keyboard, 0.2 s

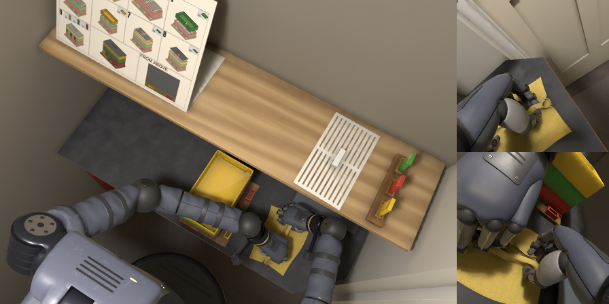R 239 1381 248, 0 100 0, -83 0 56, 24, tips 16 28 123, 20 63 124, 4 70 124, -12 65 122, -28 91 109. L 175 1381 147, 2 100 0, -86 2 50, 8, tips 16 -35 122, 21 -55 124, 4 -62 125, -13 -53 121, -27 -56 109. Base. Camera 2115, 2 94 35, 100 -3 0

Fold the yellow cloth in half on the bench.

R> x16 thumb 0 2 0 index 0 -1 0 ring 0 -1 0 L> x8 thumb 0 -3 0 index 0 3 0 middle 0 1 -1 ring 0 2 1 little 0 2 0
